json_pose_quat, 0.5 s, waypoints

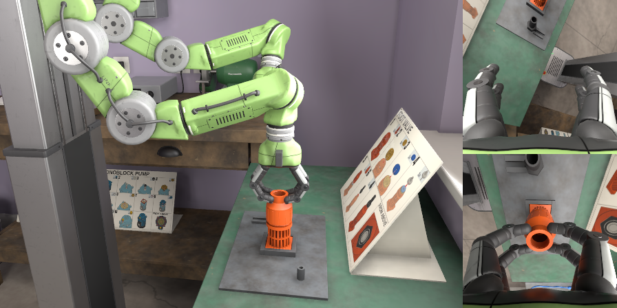R 472 -89 129, 0 0 -100, 100 4 0, 22, tips 18 -20 130, 18 18 130, -18 18 130, -18 -19 130. L 404 214 235, -8 -46 -88, -89 -37 27, 126, tips 18 74 147, 18 -74 147, -18 -74 147, -18 74 147. Base. Camera 536 -963 564, -18 92 -34, 98 18 -3
{"right": {"position": [0.472, -0.089, 0.129], "rotation": [0.000, -0.694, -0.720, 0.001], "gripper": 0.022, "thumb": [0.018, -0.020, 0.130], "index": [0.018, 0.018, 0.130], "middle": [-0.018, 0.018, 0.130], "ring": [-0.018, -0.019, 0.130]}, "left": {"position": [0.404, 0.214, 0.235], "rotation": [0.223, 0.824, -0.513, 0.091], "gripper": 0.126, "thumb": [0.018, 0.074, 0.147], "index": [0.018, -0.074, 0.147], "middle": [-0.018, -0.074, 0.147], "ring": [-0.018, 0.074, 0.147]}, "base": [0.000, 0.000, 0.000]}

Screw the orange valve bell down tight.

{"right": {"position": [0.472, -0.089, 0.130], "rotation": [0.001, -0.572, -0.820, 0.002], "gripper": 0.029, "thumb": [0.018, -0.023, 0.130], "index": [0.018, 0.023, 0.131], "middle": [-0.018, 0.022, 0.131], "ring": [-0.018, -0.022, 0.130]}}
